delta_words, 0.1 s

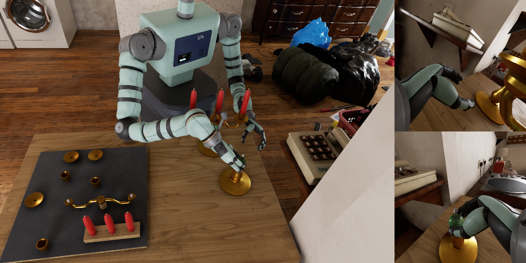R 195 663 530, 69 70 20, 27 1 -96, 28, tips 13 18 104, 18 58 106, 3 58 105. L 268 723 669, -40 30 -87, -91 0 41, 52, tips 13 -7 105, 18 -72 105, 4 -72 105. Base. Camera 790, 5 71 71, 100 -7 0

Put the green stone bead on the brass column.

R down 2 tipaway 0 close 15t501512498i499491497m500497499 L right 0t500500500i500500499m500500500 B500500500
